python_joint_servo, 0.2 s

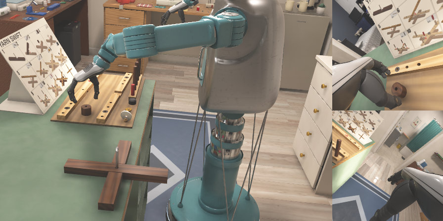R joints 46 124 -49 138 81 -34 37, 349 -419 1016, 0 0 -100, 100 0 0, 96, tips 15 -12 123, 21 106 124, 4 106 125. L joints 95 43 -107 102 47 -80 108, 553 265 876, -1 0 -100, -79 -62 0, 64, tips 15 -7 124, 24 -86 126, 7 -86 125. Torso joints 286. Base. Camera 75 1348 1436, 14 -88 -46, -98 -19 8
right.servo_j([0.804, 2.162, -0.862, 2.414, 1.409, -0.597, 0.643])
right.gripper.move(0.096)
right.move_thumb(0.015, -0.012, 0.123)
right.move_index(0.021, 0.106, 0.124)
right.move_middle(0.004, 0.106, 0.125)
left.servo_j([1.662, 0.755, -1.876, 1.788, 0.813, -1.403, 1.882])
left.gripper.move(0.064)
left.move_thumb(0.015, -0.007, 0.124)
left.move_index(0.024, -0.086, 0.126)
left.move_middle(0.007, -0.086, 0.125)
torso.move(0.286)
base.move(0.000, 0.000, 0.000)

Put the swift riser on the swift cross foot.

left.servo_j([1.661, 0.756, -1.875, 1.789, 0.809, -1.401, 1.885])
left.gripper.move(0.065)
left.move_index(0.024, -0.087, 0.126)
left.move_middle(0.007, -0.087, 0.125)
